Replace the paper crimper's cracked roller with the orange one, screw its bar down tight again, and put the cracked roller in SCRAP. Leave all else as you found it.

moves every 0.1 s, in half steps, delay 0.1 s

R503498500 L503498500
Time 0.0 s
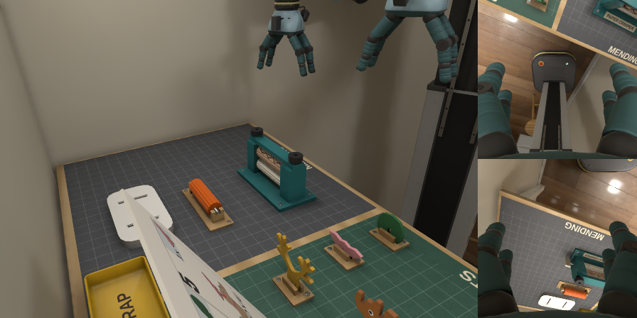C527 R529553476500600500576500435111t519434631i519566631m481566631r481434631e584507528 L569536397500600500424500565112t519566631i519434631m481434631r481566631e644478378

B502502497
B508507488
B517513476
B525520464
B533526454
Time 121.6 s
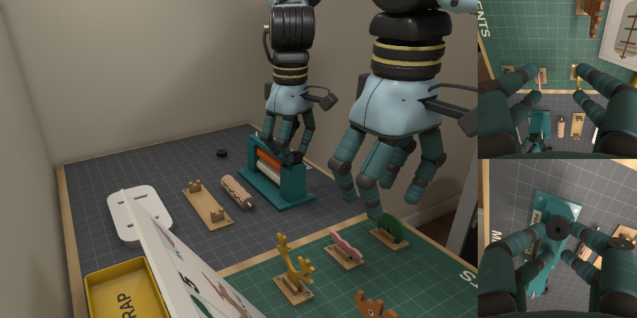C527 R523575401501600500423500436021t518482631i519519631m481511629r481489629e536511475 L540555332500600500412500453039t519528631i519473631m481472631r481528631e587501272

R527500505500660500500t500508497i499489496m500499499r500501499e527534505
R527498499500660500500t500506498i499492497m500503501r500497501e528536497
R525498492500660500500t500505499i499494498m500505502r500495502e530540491
R523500488500660500500t500504499i499495498m500505502r500495502e531544484
R520500485500662500500i499495498e531546479
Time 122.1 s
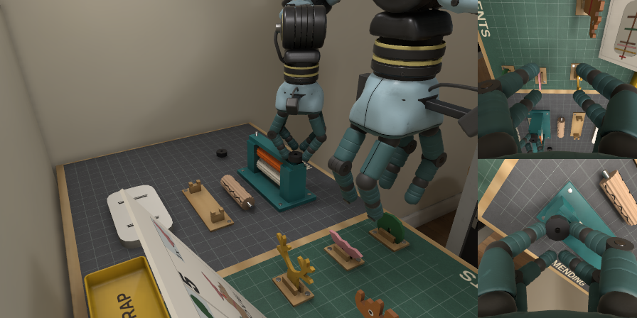C527 R528575401500600500408500539021t519482631i519519631m481509628r481491628e542518477 L540555332500600500412500453039t518528631i519473631m481472631r481528631e587501272

R517500480500662500500i499495499e533548473
R512500479500654500500t500503499i499496499e534546468
R507500482502618501500t500501500i500499500m500499500r500501500
Rt500499500i500501500m500501500r500499500
R502500504500490500500t500496500i500503500m500503500r500497500
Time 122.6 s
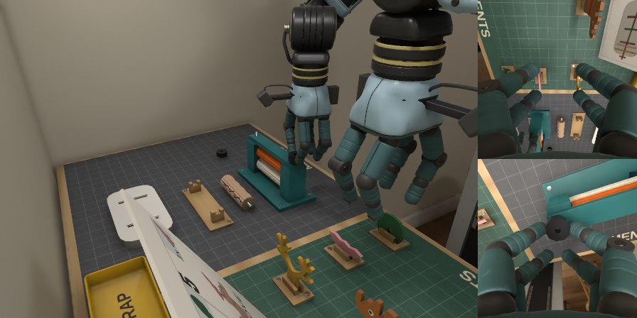C527 R530575397500600500488500599022t518481631i519520631m481513630r481488630e548527472 L540555332500600500412500453039t518528631i519473631m481472631r481528631e587501272

R499500514500420500500t500495500i500505500m500505500r500495500
R495498522500372500500
R491498524500352500500i500501500m500506501r500494501e466452529
R487498523500344500500i500499500m500506501r500494501e464450525
R482500519500342500500r500494501e465450520
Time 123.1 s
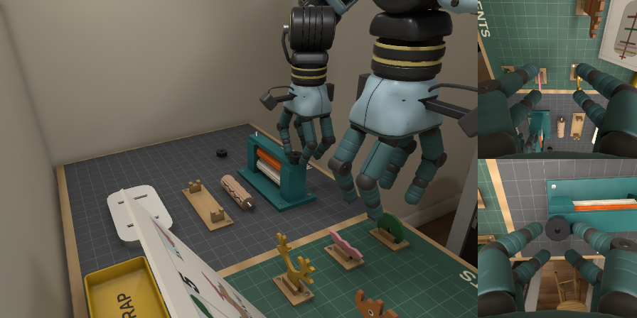C527 R530575399500600500447500585032t518476632i519525631m481517630r481483630e545523474 L540555332500600500412500453039t518528631i519473631m481472631r481528631e587501272

R479500513500340500500m500504501e466454513
R476498506500340500500
R475498502500340500500
R476498498500340500500
R478498492500340500500
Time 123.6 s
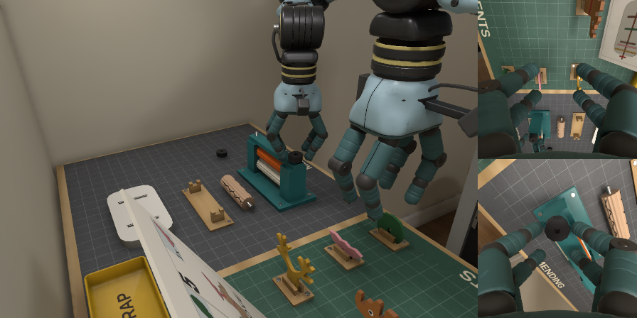C527 R525575402500600500400500492031t518476632i519524631m481523631r481477631e539514477 L540555332500600500412500453039t518528631i519473631m481472631r481528631e587501272

R480498486500340500500
R484498482500340500500e469466477
R489500478500340500500e470466473
R496500476500340500500e472468471
R501498477500340500500e475470471
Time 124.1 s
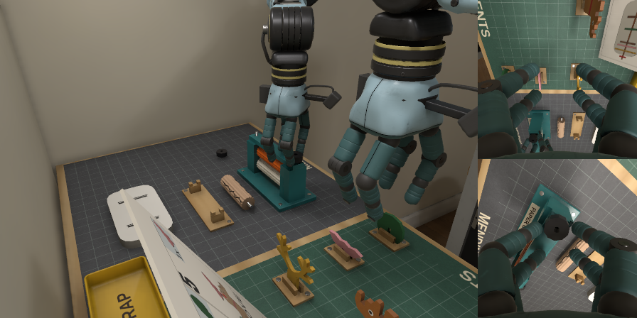C527 R521575399500600500462500407031t518476632i519523631m481523631r481477631e533508473 L540555332500600500412500453039t518528631i519473631m481472631r481528631e587501272

R506498477500340500500
R511498478500340500500
R517498480500338500500
R521500484500340500500
R525498489500340500500
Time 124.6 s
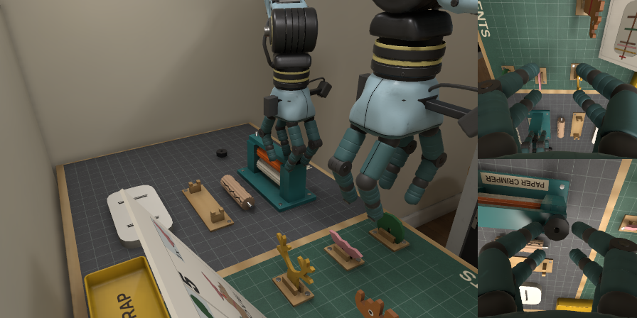C527 R522575394500600500565500424031t518476632i519523631m481523631r481477631e529503468 L540555332500600500412500453039t519528631i519473631m481472631r481528631e587501272

R525498495500340500500e486470486
R526500500500340500500e486468489
R527500505500340500500e486466491
R525500510500340500500
R524498515500346500500t500506499i500495500m500495500r500504500
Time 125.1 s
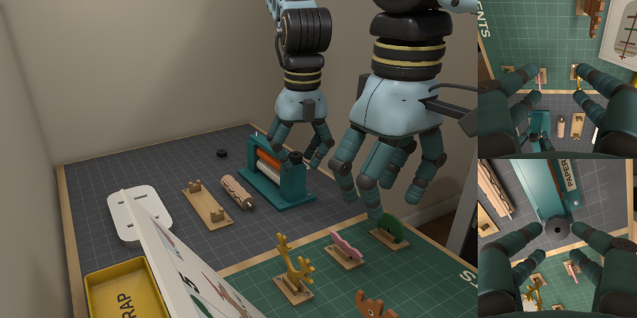C527 R527575393500600500597500524031t518476632i519523631m481523631r481477631e526497465 L540555332500600500412500453039t518528631i519473631m481472631r481528631e587501272

R517498514500382500500
R511498512500424500500t500506500i500495500m500495500
R505498507500462500500t500501500i500499500m500499500r500499500
Rt500509497i500485495m500486495r500513496
R503500503500494500500t500518492i500472487m500474487r500526488
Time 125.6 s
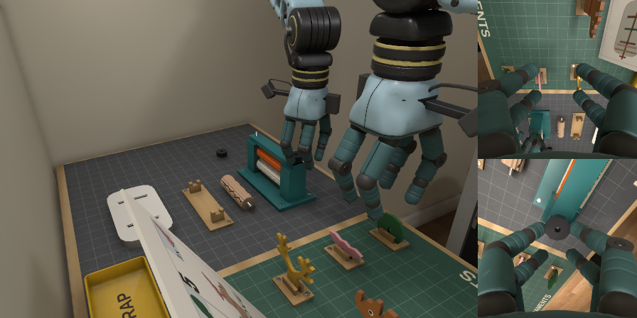C527 R530575394500600500555500584023t518481631i519520631m481518631r481480631e525493466 L540555332500600500412500453039t518528631i519473631m481472631r481528631e587501272

Rt500520491i500468484m500472485r500529486
Rt500517493i500473487m500485492r500516492
Ri500475489m500490496r500510496
R502498501500508500500t500514495i500479491m500494497r500507497
R497498495500548500500t500512496i500480492m500495498r500505498
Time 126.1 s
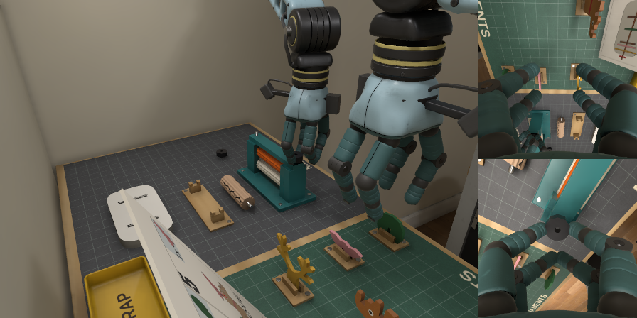C527 R530575395500600500553500585020t518482630i519518631m481505626r481494626e525493466 L540555332500600500412500453039t519528631i519473631m481472631r481528631e587501272

R490500490500596500500t500511497i500482494m500496499r500504499
R485500487500634500500t500510497i500484494m500498499r500502499
R480500489499650502500i500485495m500499500r500501500
R478500495499656502500t500508497i500487495m500501500r500499500e509524502
R477500499499660502500t500507498i500489496m500502501r500498501
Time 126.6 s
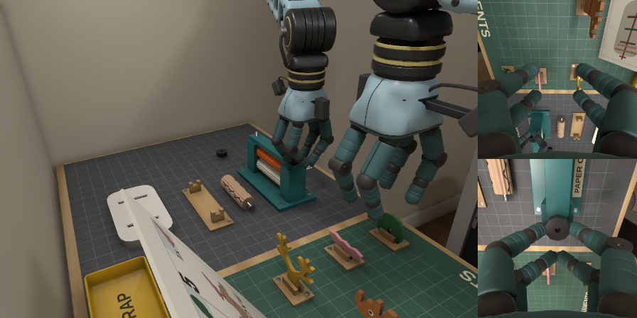C527 R527575393500600500592500539020t518482631i519519631m481506627r481493627e526497465 L540555332500600500412500453039t518528631i519473631m481472631r481528631e587501272

R478500505500660500500t500506498i500490497m500503501r500497501
R478500511500660500500
R482500516500660500500
R483500520500662500500t500508498i500488497m500499500r500501500
R488498524500662500500t500509497i500487495m500497499r500503499e516522524
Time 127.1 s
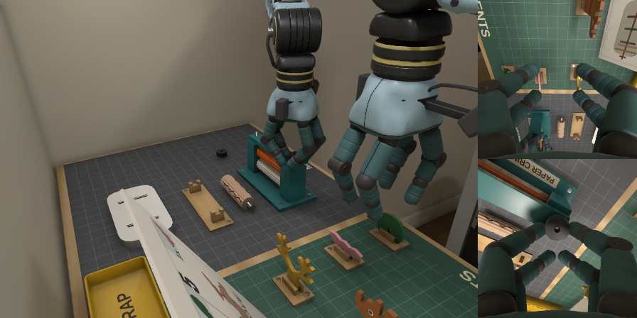C527 R523575394500600500577500437021t518481631i519519631m481509628r481490628e528502467 L540555332500600500412500453039t518528631i519473631m481472631r481528631e587501272

R492500525500660500500i500486495e518520525
R498500527500660500500i500487495e520522527
R504500527500660500500t501508498i500488496m500501500r500499500e524526528
R510500526500660500500i500489496e525528526
R515500523500660500500t500507498e526530522
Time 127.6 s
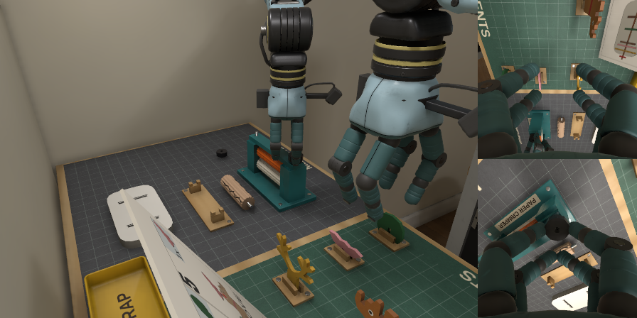C527 R521575398501600500478500402021t518481631i519519631m481507627r481492628e532507473 L540555332500600500412500453039t518528631i519473631m481472631r481528631e587501272

R520500519502662501500t500507498i500490497m500501501e527530520
R524500515502662501500r500499501
R525500510500662500500
R527500505500660500500
R527500499500660500500i500490497m500501500r500499500
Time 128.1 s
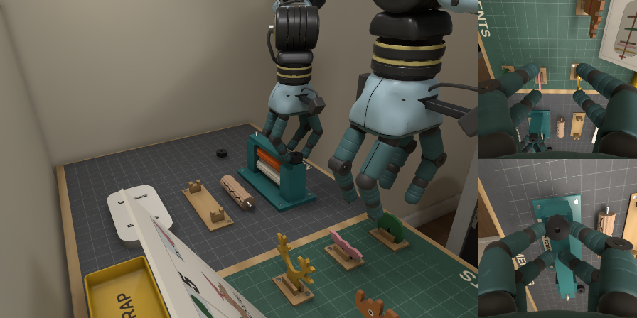C527 R525575402500600500403500475021t518481631i519519631m481508628r481490628e538513477 L540555332500600500412500453039t518528631i519473631m481472631r481528631e587501272

R526500493500660500500t500506498i500491497m500502500r500499500e528540492
R523500488500660500500i500492497r500498500
R520500483500660500500t500505499
R517500480500662500500t500507498i500490497m500499500r500501500
R512500479500654500500t500506498i500491497m500498499r500502499e533544470
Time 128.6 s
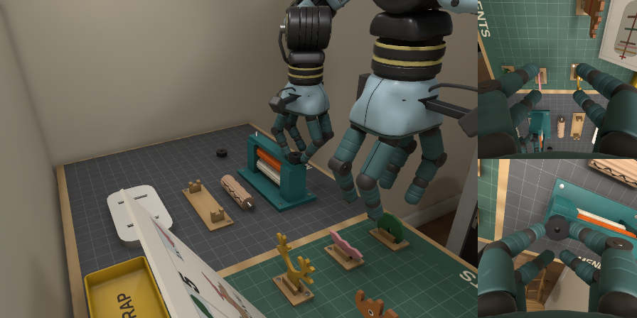C527 R529575400500600500434500575021t518481631i519519631m481510628r481488629e544522475 L540555332500600500412500453039t519528631i519473631m481472631r481528631e587501272

R507500482500620500500t500502499i500497499m500499500r500501500
R503500490500568500500t500499500i500501500m500502500r500498500
R500500503500490500500t500496500i500503500m500505501r500496501
R499500514500420500500t500495500i500504500m500506501r500494501
R495500522500374500500
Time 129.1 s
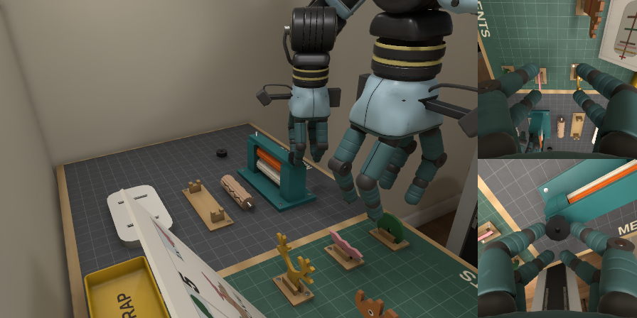C527 R530576397500600500496500600025t518480631i519521631m481511628r481488629e549528471 L540555332500600500412500453039t519528631i519473631m481472631r481528631e587501272

R491498524500352500500t500499500r500497500
R488498521500344500500m500506501r500495501e464450525
R482498519500340500500m500507501r500494501e463448519
R479498513500340500500t501500500m500507502e464450515
R477498509500340500500r500496501e468456507
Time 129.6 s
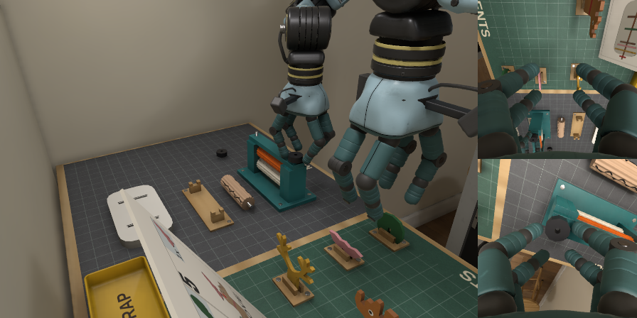C527 R528576401500600500416500554031t518477631i519524631m481518630r481481630e543520476 L540555332500600500412500453039t518528631i519473631m481472631r481528631e587501272

R477500502500340500500m500503501r500497501e469460500
R477500496500340500500e470462493
R479498491500340500500
R480498486500340500500m500501500
R484498482500340500500
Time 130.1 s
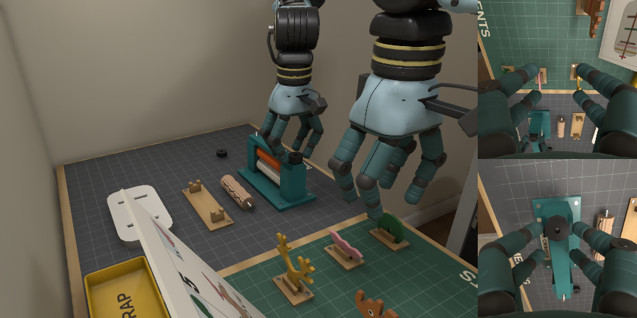C527 R523576401500600500413500450031t519477631i519524631m481523631r481477631e536511476 L540555332500600500412500453039t519528631i519473631m481472631r481528631e587501272

R488498480500340500500
R494498476500340500500
R499500476500340500500e473468473
R506500477500340500500
R512498479500340500500
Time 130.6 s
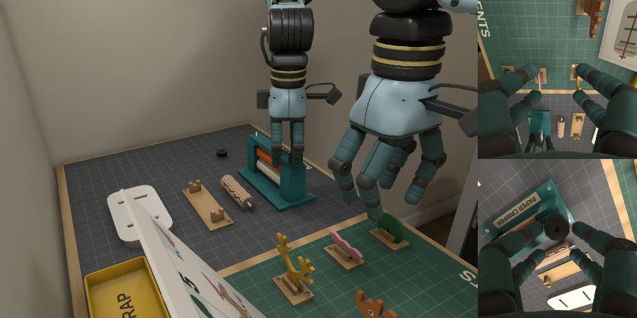C527 R521576397500600500505500400031t519477631i519524631m481523631r481477631e531506471 L540555332500600500412500453039t518528631i519473631m481472631r481528631e587501272

R518498481500340500500
R521498484500340500500
R525500489500338500500
R526498493500338500500
R527500499500340500500e486470489
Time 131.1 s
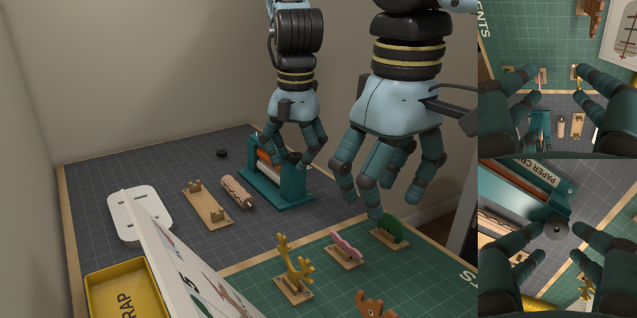C527 R524575393500600500591500459031t519477631i519524631m481523631r481477631e528501467 L540555332500600500412500453039t518528631i519473631m481472631r481528631e587501272

R526498506500340500500e486466491
R525500510500340500500
R521500515500346500500t500505500i500495500m500495500r500505500
R517500514500382500500
R511498512500424500500i500495500m500495500r500505500
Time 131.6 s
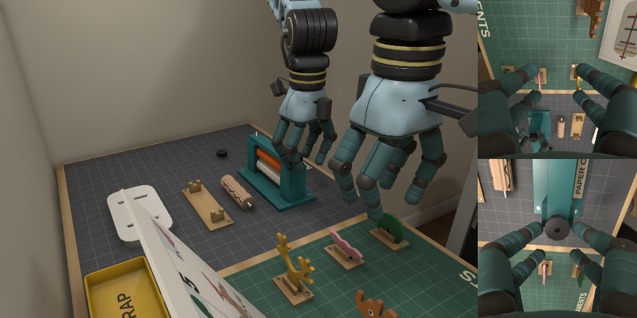C527 R529576393500600500578500563029t519478631i519523631m481523631r481477631e525495465 L540555332500600500412500453039t518528631i519473631m481472631r481528631e587501272

R505498507500462500500t500503500i500495499m500495499r500505499
Rt500511496i500482493m500483494r500517494
Rt500519491i500471485m500473486r500527486
Ri500472486m500477488r500523488
Rt500517493i500474488m500488494r500512494
